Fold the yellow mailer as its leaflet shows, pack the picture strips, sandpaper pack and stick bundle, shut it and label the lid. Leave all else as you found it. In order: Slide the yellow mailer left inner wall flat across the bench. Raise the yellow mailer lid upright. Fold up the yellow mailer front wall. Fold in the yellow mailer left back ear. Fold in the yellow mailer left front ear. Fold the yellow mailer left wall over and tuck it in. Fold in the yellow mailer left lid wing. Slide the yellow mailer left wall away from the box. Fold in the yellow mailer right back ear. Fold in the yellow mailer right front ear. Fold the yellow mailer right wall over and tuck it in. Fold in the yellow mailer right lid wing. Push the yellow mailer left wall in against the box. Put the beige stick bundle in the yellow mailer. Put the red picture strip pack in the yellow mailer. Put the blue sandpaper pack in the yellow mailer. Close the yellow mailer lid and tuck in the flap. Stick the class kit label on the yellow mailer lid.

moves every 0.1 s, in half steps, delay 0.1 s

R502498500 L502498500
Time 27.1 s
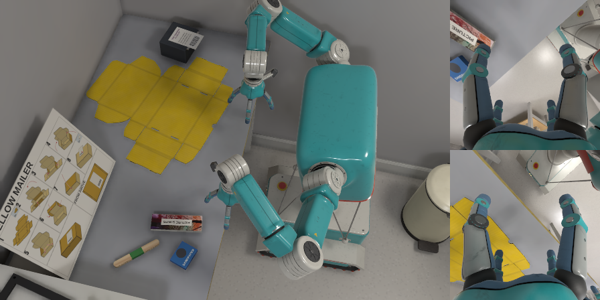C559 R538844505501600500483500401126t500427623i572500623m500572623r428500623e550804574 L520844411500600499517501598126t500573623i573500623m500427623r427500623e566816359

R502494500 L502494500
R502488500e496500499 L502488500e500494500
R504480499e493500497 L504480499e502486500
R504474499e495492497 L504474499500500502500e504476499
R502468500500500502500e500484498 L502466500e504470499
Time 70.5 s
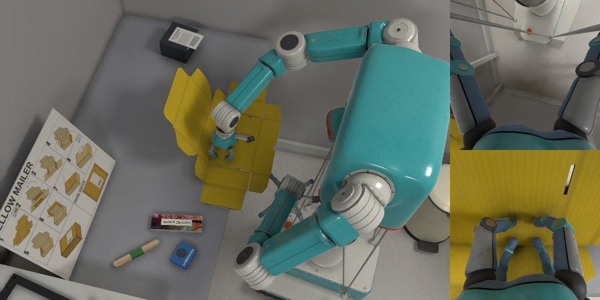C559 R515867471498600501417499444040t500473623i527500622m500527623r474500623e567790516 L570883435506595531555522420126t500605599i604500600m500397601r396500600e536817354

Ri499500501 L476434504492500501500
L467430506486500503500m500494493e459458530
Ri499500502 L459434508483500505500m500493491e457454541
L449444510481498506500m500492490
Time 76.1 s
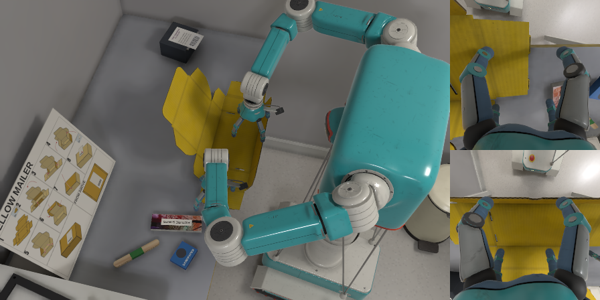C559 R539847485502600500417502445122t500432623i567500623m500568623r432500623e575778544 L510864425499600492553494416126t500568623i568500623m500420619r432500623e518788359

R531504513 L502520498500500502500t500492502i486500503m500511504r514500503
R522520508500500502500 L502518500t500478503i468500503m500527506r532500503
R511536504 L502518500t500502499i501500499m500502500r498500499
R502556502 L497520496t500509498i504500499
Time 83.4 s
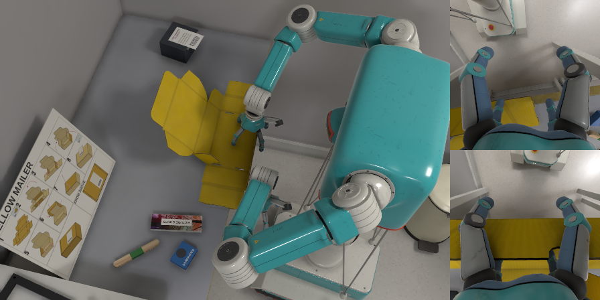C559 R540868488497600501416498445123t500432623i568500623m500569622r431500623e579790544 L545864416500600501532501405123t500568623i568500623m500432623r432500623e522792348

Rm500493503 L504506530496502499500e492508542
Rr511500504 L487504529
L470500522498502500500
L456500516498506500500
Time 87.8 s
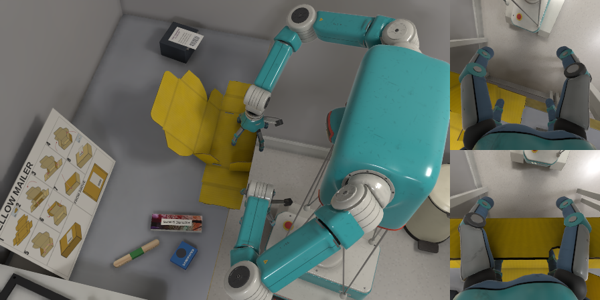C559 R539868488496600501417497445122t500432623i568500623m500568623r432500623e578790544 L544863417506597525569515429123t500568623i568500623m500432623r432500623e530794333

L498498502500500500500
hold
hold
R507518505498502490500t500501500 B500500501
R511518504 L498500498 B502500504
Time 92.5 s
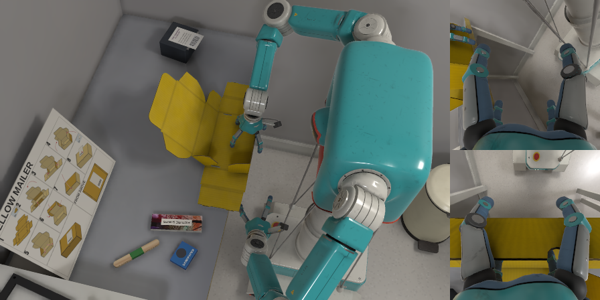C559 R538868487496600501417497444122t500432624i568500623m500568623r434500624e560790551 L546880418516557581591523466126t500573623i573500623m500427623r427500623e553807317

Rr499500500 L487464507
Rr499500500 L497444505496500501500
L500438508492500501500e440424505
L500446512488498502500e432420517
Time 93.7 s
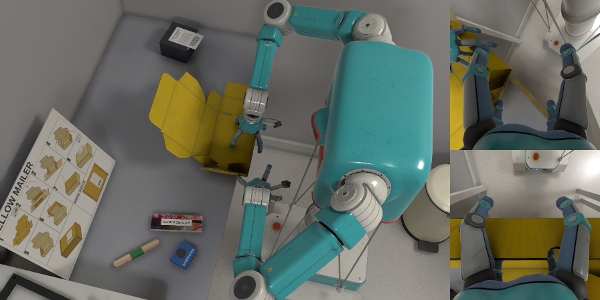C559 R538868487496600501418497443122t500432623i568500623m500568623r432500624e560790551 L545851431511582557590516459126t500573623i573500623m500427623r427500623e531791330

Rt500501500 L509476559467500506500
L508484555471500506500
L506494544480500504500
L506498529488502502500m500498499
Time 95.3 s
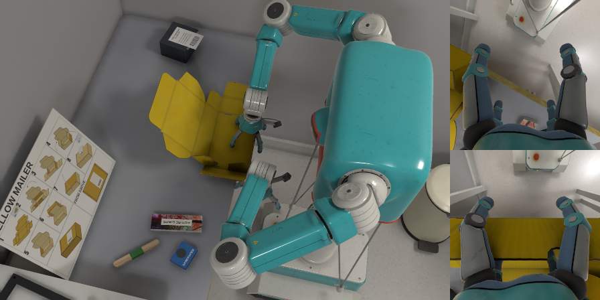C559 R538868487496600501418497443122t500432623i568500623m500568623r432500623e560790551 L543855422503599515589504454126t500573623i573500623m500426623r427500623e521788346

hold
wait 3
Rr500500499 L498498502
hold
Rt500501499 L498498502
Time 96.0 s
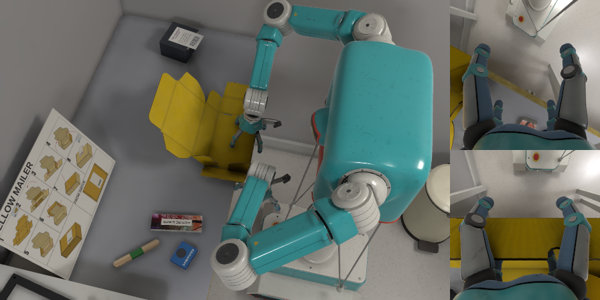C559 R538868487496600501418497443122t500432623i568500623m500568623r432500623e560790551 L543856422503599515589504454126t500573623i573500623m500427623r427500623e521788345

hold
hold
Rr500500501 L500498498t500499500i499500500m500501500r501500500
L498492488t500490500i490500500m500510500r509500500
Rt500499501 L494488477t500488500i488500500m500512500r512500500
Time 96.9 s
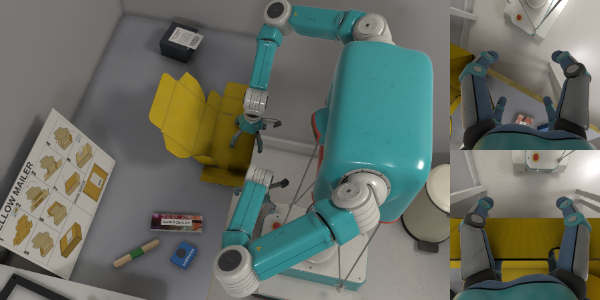C559 R538868487496600501418497443123t500432623i568500623m500568623r432500623e560790551 L540853417503599515588505452105t500559623i559500623m500441623r441500624e523784339

L461498499505516503500t500494500i489500500m500512500r511500500
L462498501505518503500t500493500i495500500m500505500r504500500
L460498501504518501500t500492500i495500500m500505500r504500500
Rt500501500 L462498501504516501500t500492500r503500500
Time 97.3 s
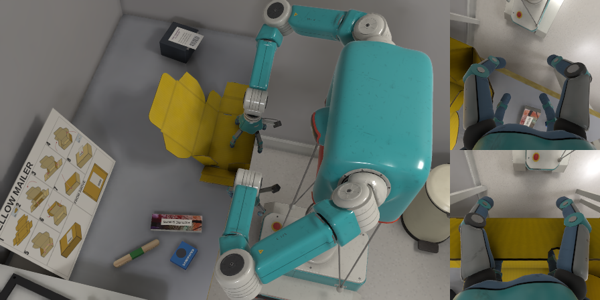C559 R538868487496600501418497443123t500432623i568500623m500568623r432500623e560790551 L533853416503598518581508443085t500552623i547500623m500454623r453500623e523780336

L462498501505516503500t500496500i487500499m500513499r513500499
L462500501505516503500t500501500i499500500m500501500r502500500
L462500501505516503500t500495499i495500499m500505499r506500499
L462498501505516503500t500498500i504500500m500495500r496500500e498486498
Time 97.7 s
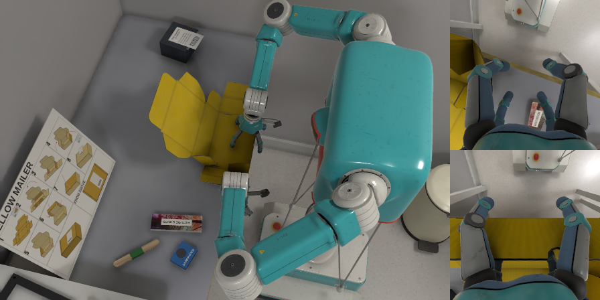C559 R538868487496600501418497443122t500433623i568500623m500568623r432500623e560790551 L524853416504598521573512433072t500546623i539500623m500461623r460500623e524778335

L459498500504516501500i504500500
L462498501504516501500i504500500
L462500501505516503500i502500500
L464498503505516503500
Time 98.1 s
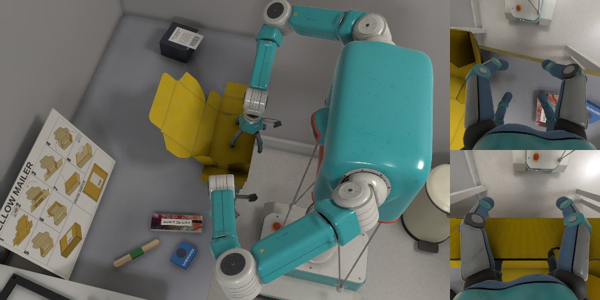C559 R538868487496600501418497443122t500433623i568500623m500568623r432500623e560790551 L516853416505597524564515425074t500544623i543500623m500457623r457500623e523776335

L474494513504514501500
Rt500499499r501500500 L484488523506510501500
L494484534506504501500
Rt500499500 L503480540504502499500
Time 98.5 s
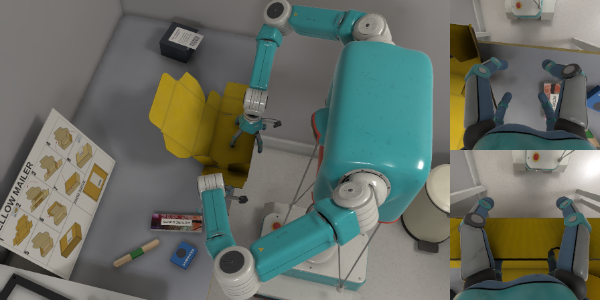C559 R538868487496600501418497443122t500432623i568500623m500568623r432500623e560790551 L510852419506596527556520420074t500544623i544500623m500456623r456500623e522776337

Rm500496502 L509474547
L510466553496500501500
Rt500501501r501500501 L511460559492498501500
L512458565490498502500e474476570
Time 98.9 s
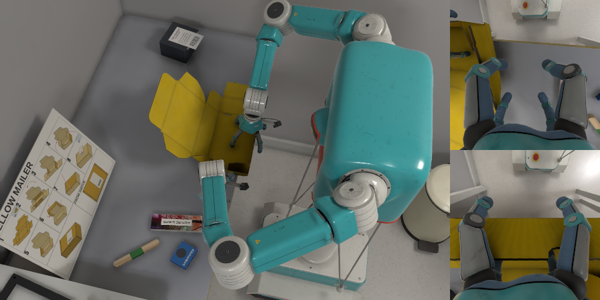C559 R538868487496600500418497443123t500431623i568500623m500568623r432500623e560790551 L512846430506596527556520419074t500544623i544500623m500456623r456500623e517774347

Rt500501500m500496501 L514466573486500503500
Rt500501500 L514476575482502503500
Rr501500501 L513488571482500503500
L512498565482500503500
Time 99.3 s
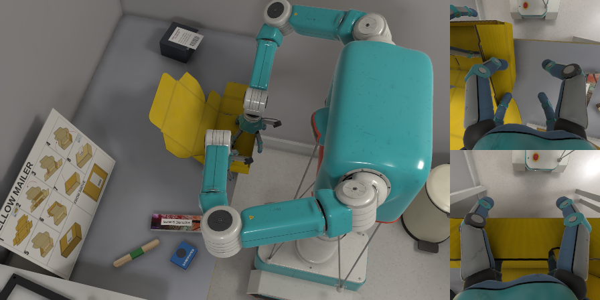C559 R538868487496600500418497443122t500432623i568500623m500568623r432500623e560790551 L514840443504598518555513418074t500544623i544500623m500456623r456500623e513771362

L511510557482500503500
L507520550485500505500
L505524536487500505500m500499501
L502522524490500502500
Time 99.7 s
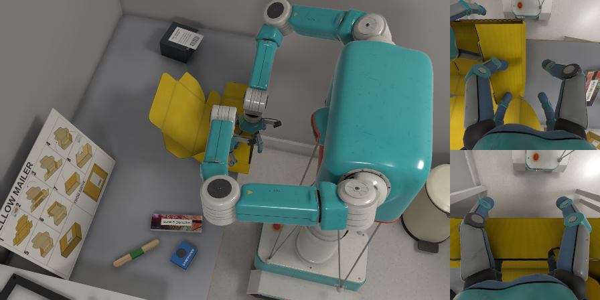C559 R538868487496600501418497443122t500432623i568500623m500568623r432500623e560790551 L517843456501600504555503417073t500544623i543500623m500457623r456500623e513772384

L500514512
Li501500501
Lm500497500
Li502500501m500496500
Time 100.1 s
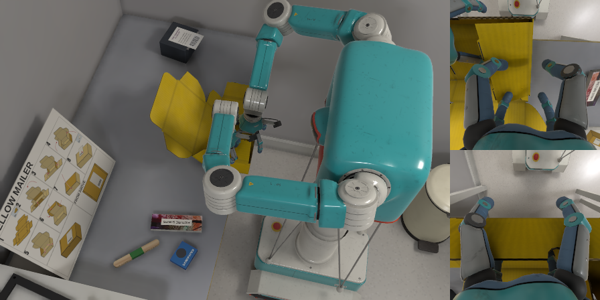C559 R538868487496600501418497443122t500432623i568500623m500568623r432500623e560790551 L517845458500600501555500417072t500544623i543500623m500458623r456500623e514773387

R503510504
R507498505
R511478504 L500500500i502500500m500497500
R510448500m500496501
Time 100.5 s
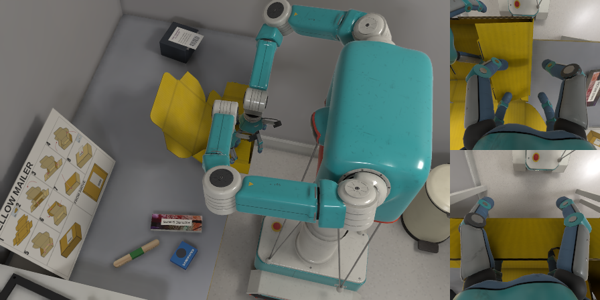C559 R538868487497600501418498443122t500433623i568500623m500568623r432500623e560790551 L517845458501600501555500417074t500544623i544500624m500456623r456500623e514773387

R508424499m500501500
R506424499m500503499
R500436502498500500500r499500499
R485452509496502501500
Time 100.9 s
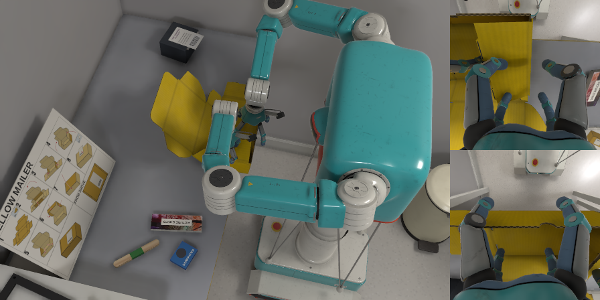C559 R540855487498600500418499443120t500433623i568500623m500566624r433500624e560782554 L517845458501600501555500417075t500544623i544500623m500455623r456500623e514773387

R468460514494502501500
R442458527491502504500 Lm500499500
R422448537487502507500
R410444541485502507500e512462522
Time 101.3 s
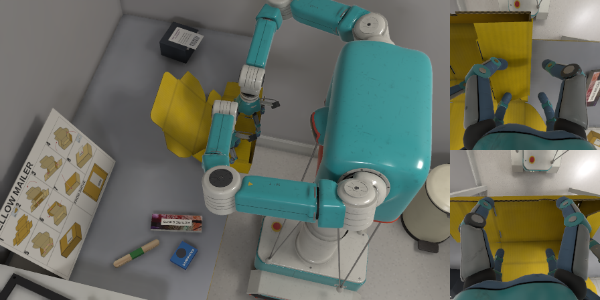C559 R532845490497600495417495444121t500433623i568500623m500568623r432500623e561777558 L517845458501600501555501417075t500544623i544500623m500455623r456500623e514773387

R410446539485500505500
R409442537485500507500
R410440539487500507500
R412438539487498505500 Lm500500501
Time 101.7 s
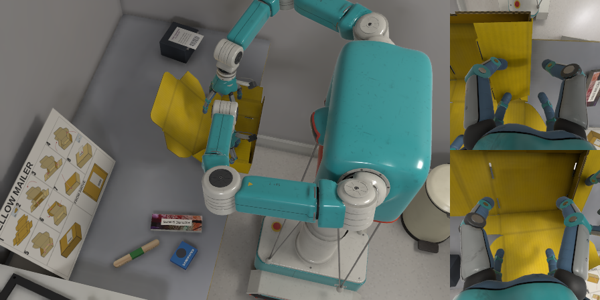C559 R512834499493598484417485446121t500433623i568500623m500568623r432500623e563770561 L517845458501600501555500417075t500544623i545500623m500455623r456500623e514773387

R413438535487498505500 Li500500499m500500501
R411444533489498504500 Lm500501500
R407450534489498504500 Li499500500
R409466527491498504500
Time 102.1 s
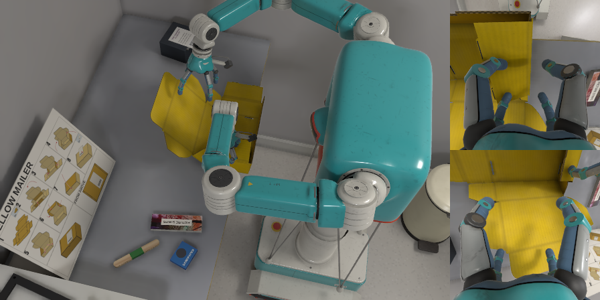C559 R492821506490596474418477447121t500433623i568500623m500568623r432500623e559767557 L517845458500600501555501417075t500544623i544500623m500456624r456500623e514773387

R415480522491498504500
R434498516
R461520509497500505500
R480538504499502506500
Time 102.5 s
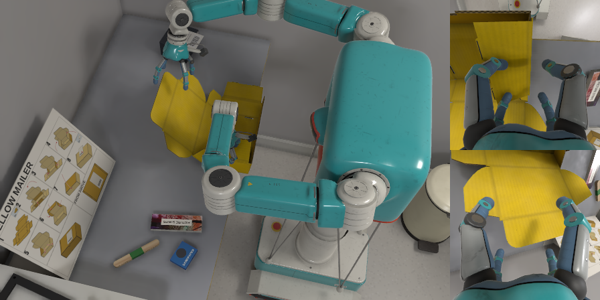C559 R474817511489594467420472447121t500433623i568500623m500568623r432500623e550767543 L517845458500600501555501417074t500544623i544500623m500456623r456500623e514773387

R491552504501502508500
R498544500
R510524498500500500500
R526498497499500492500e507494517
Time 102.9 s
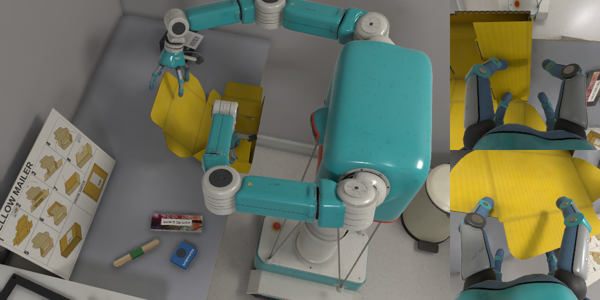C559 R471827511485593467421469448121t500433623i568500623m500568623r432500623e550772541 L517845458501600501555501417074t500544623i544500623m500456623r456500623e514773387

R546480495497498486500 Li501500500
R561466491498498488500
R573460486499498494500
R581458485
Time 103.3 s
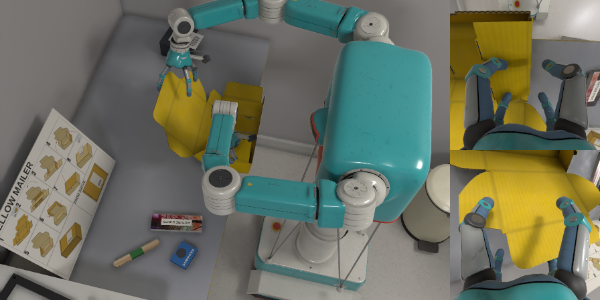C559 R479824510492594466419474448122t500433623i568500623m500568623r432500623e553770548 L517845458501600501555501417074t500544623i544500623m500456623r456500623e514773386

R585458484500500498500
R582464483e542478551
R576472484e538482542
R574480484e538484538
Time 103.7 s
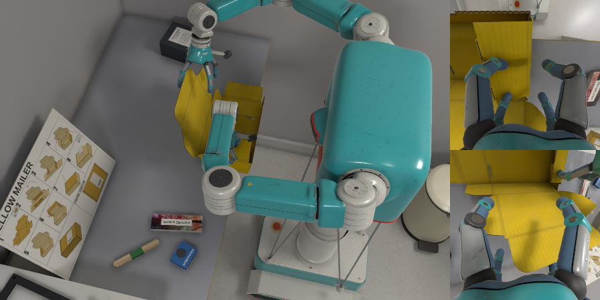C559 R497816507493594466419475448122t500433623i568500623m500568623r432500623e563766561 L517845458501600501555500417074t500544623i544500623m500456623r456500623e514773387

R575486486
R575490486
R572488484
R564490486
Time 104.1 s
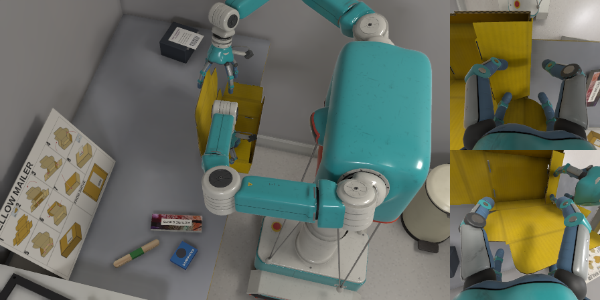C559 R515813503493594466419475448122t500433623i568500623m500568623r432500623e573763571 L517845458501600501555500417074t500544623i544500623m500456623r456500623e514773386

R551492488
R533494494 Li501500501
R516496497
hold
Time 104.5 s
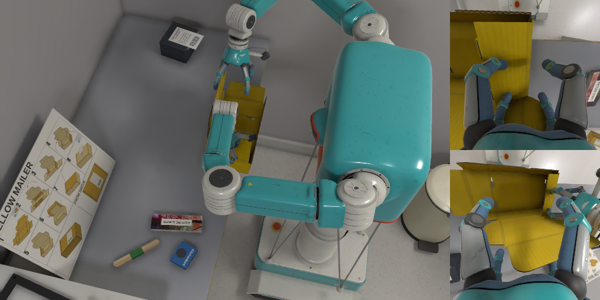C559 R524811502493594466419475448122t500433623i568500623m500568623r432500623e576762573 L517845458501600501555500417074t500544623i544500623m500456623r456500623e514773387

Rm500499500
hold
L500506502i499500500
L501518504
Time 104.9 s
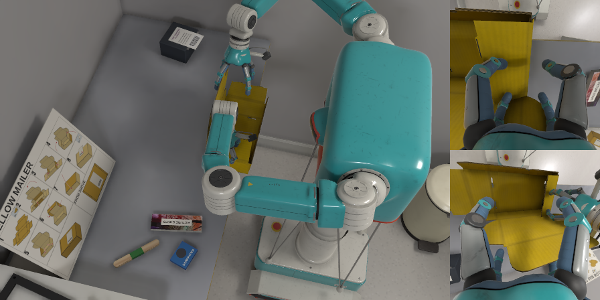C559 R524811502494594466419475448122t500433623i568500623m500568623r432500623e576762573 L517845458501600501555500417074t500544623i545500624m500456623r456500623e514773387

R500490500 L503526506498500502500
R496474503500502500500 L503528504e505508513
R493460503502504500500 L502524500e503508507
R491452504502506500500 Li498500500
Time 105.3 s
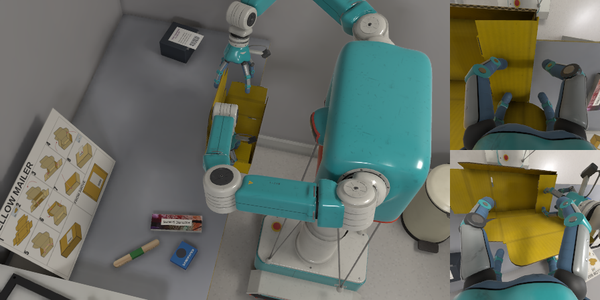C559 R523808502493594466418475448121t500433623i568500623m500568623r432500623e576761573 L517851459500600500555500417074t500544623i545500623m500456623r456500623e515775389

R498458498506506499500
R506474491514504497500
R518490478522500496500 Li498500499
R529498468529500492500
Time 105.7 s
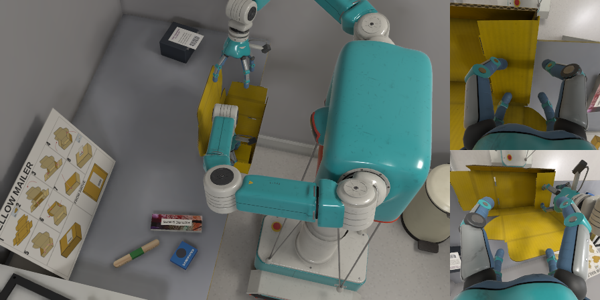C559 R524801500494597475416482449121t500433623i568500623m500567623r432500623e572755569 L517851459500600501555501417075t500544623i545500623m500456623r456500623e515776389

R533508467533500492500
R527520471529500492500
R518534478521500494500 Li501500500
R512550486514500497500 Li501500501
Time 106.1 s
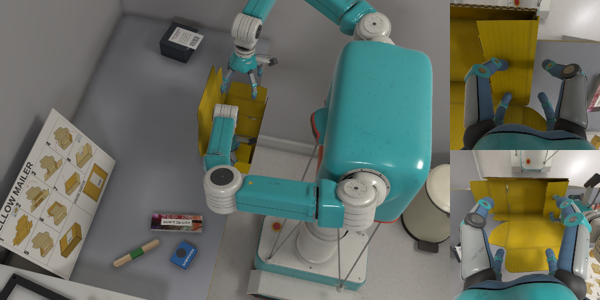C559 R529805495499600495416496447121t500433623i568500623m500567623r432500623e565752562 L517851459500600501555501417075t500544623i543500622m500456623r456500623e515776389

R505572493508500499500
R498592498
R494602501e493556493
R494606501e495554493 L502500500
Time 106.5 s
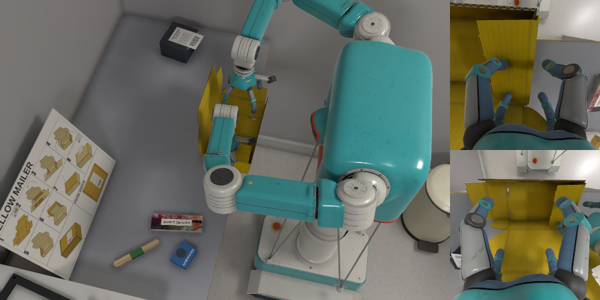C559 R530823494501600500415500447121t500433623i568500623m500567623r432500623e560760559 L517851459500600501555501417075t500544623i543500623m500456623r456500623e515776389

R496606501 Li501500500
R496606501
R494606501
R494604501
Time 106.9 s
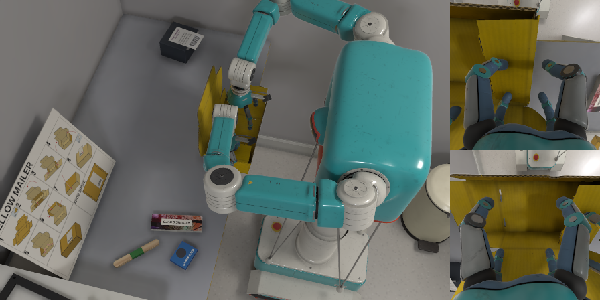C559 R528846494501600500416500446121t500433623i568500623m500567623r432500623e560773557 L517852459500600500555500417075t500544623i544500623m500456623r456500623e515776389

R496590501
R498570500
R500548500
R500530500
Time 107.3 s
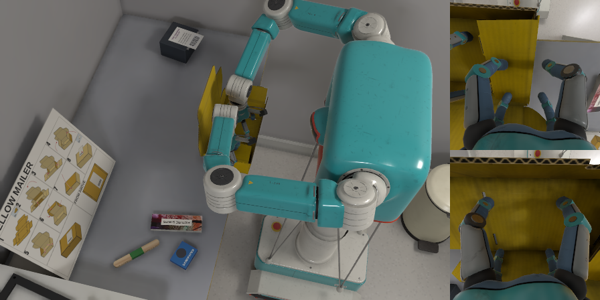C559 R527865495501600500416500446121t500433623i568500623m500567623r432500623e560785554 L517852459500600501555501417075t500544623i544500623m500456623r456500623e515776389

R500518500
R500512500
R502516502m500501500
Li502500501
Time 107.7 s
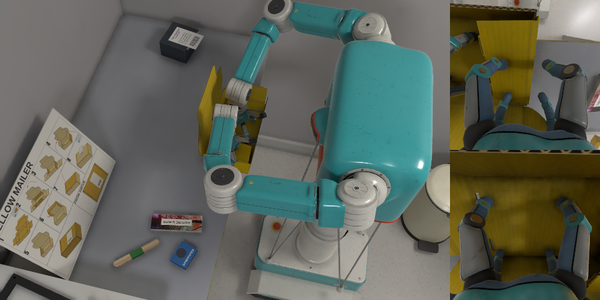C559 R527868494500600500416500446122t500431623i568500623m500567623r431500623e560788553 L517851459500600501555501417075t500544623i544500623m500456623r456500623e515776389

Rr501500500
Rr501500501
Li502500500
Rr502500501
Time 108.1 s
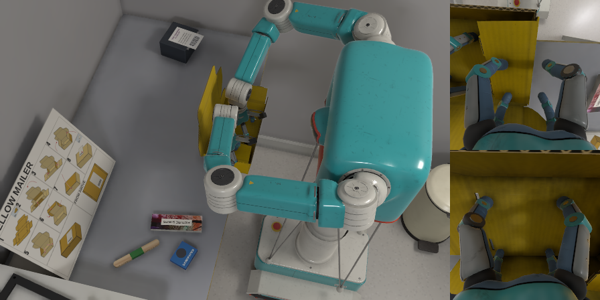C559 R527868494500600500416500446122t500431623i568500623m500567623r431500623e560788553 L517852459500600501555500417075t500544623i544500624m500456623r456500623e515776389

Rt500502501 L500502502500502500500
Ri499500501 L500508502500506500500
Rt500503501m500502501 L498516502500508498500
L498522498500508498500
Ri498500500m500502500 L499528496
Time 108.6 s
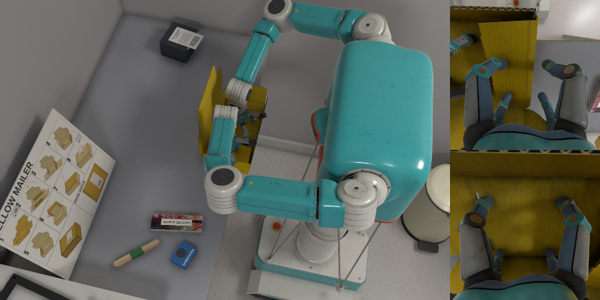C559 R527868494500600500416500446122t500431623i568500623m500567623r432500623e560788553 L517853459500600501553500415074t500544623i545500623m500457623r456500623e515777389

Rr502500501 L499534492498502500500i499500500
L498536490
Rt500504501m500503499 L497536493
Rr503500501 L497532494i498500500
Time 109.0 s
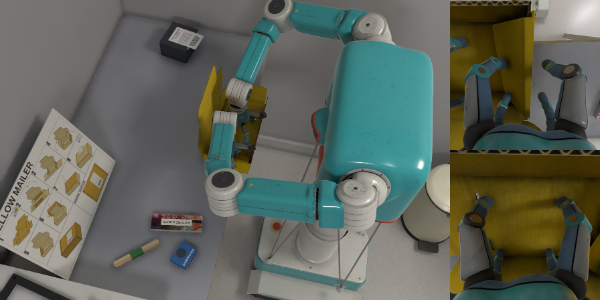C559 R527868494500600500416500446123t500431623i568500623m500567624r432500623e560788553 L517860458500600501551501414075t500544623i545500623m500455623r456500623e516781389

L497528494
L497518494
L499510494i497500500
Rt500505502i498500502 L499502494
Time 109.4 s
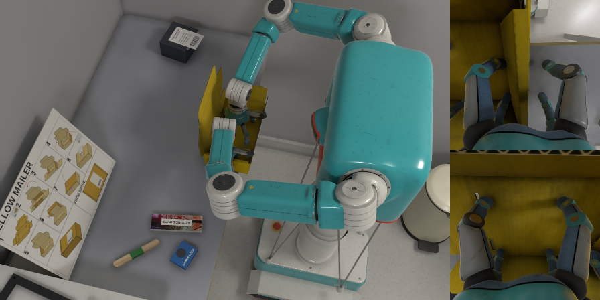C559 R527868494500600500416500446124t500431623i568500622m500569623r432500623e560788552 L517866457500600500551500414075t500544623i545500623m500455623r456500623e517785388

hold
Rm500500499 Lm500502501
Lt500496500i499500500m500501500r504500500
Rm500499500 Lt500495500m500500499r505500500
